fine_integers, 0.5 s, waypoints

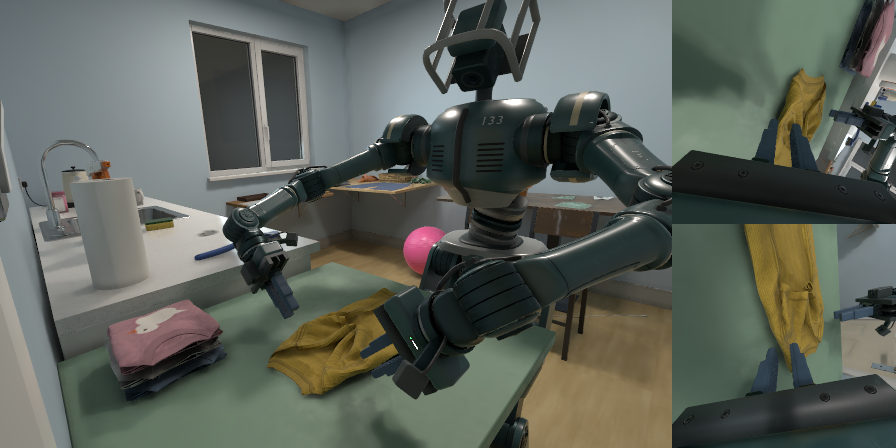R 580 -114 890, -1 74 -67, -2 67 74, 18. L 590 106 890, 1 -73 -68, 1 -68 73, 18. Base. Camera 897 369 1182, -66 -71 -23, -72 69 -5
58048,-11394,89027,307,-28704,-12677,1810,58987,10616,88975,23215,131,69,1825,0,0,0

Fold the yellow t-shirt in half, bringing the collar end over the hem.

51765,-13490,91687,263,-30327,-8268,1810,57270,12382,91510,26285,95,5,1824,10,-4,0
